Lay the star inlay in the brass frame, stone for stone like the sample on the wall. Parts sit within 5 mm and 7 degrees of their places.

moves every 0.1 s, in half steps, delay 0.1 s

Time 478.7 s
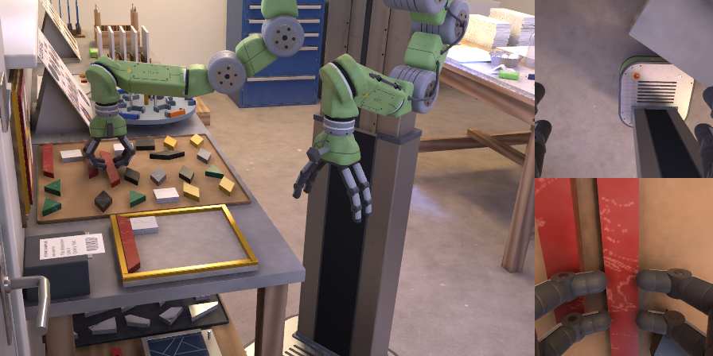C523 R403669640501600500594499534020t518481630i518517630m482517630r482481631e479602646 L539638535500600500425500566126t518574647i518426647m482426647r482574647e586594593

R503462497500502500500t500504498i500492496m500492496
R510450489500506500500t500505497i500491495m500491495r500510494
R520454474500516500500m500490495r500511494
R533470459500526500500t500506497i500490495m500489495r500512494
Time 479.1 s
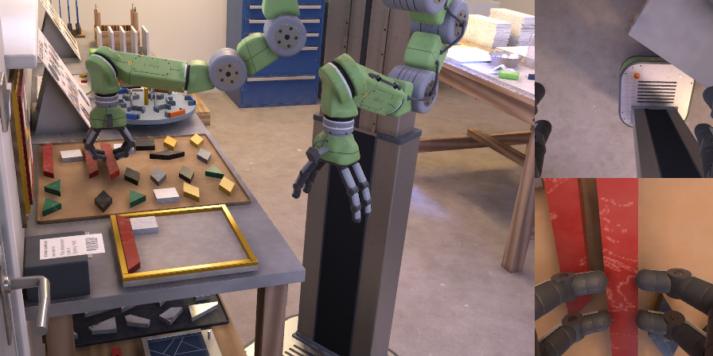C523 R404661638500600500595500531020t518481630i518517630m482517630r482481631e480601646 L539638535500600500425500566126t518574647i518426647m482426647r482574647e586594593

R545484441500540500500i500489494m500488494r500513493
R557494423498550500500t500507496i500488494
R563498416500554500500
R566498411500556500500
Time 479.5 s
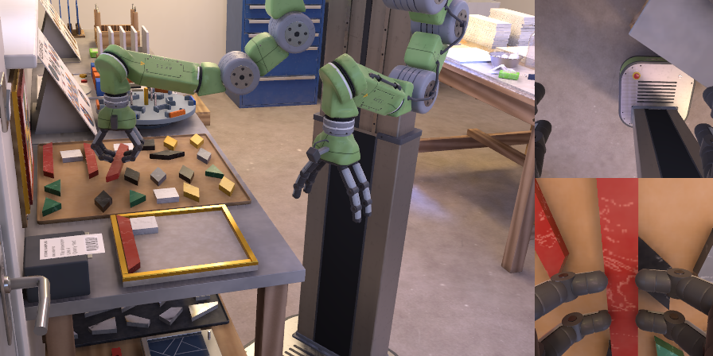C523 R414659624500600500600500500019t518481630i518517630m482517630r482481631e487602644 L539638535500600500425500566126t518574647i518426647m482426647r482574647e586594593

R566498411498558499500
R564498411498560499500
R564500411500558498500
R566498411498558500500
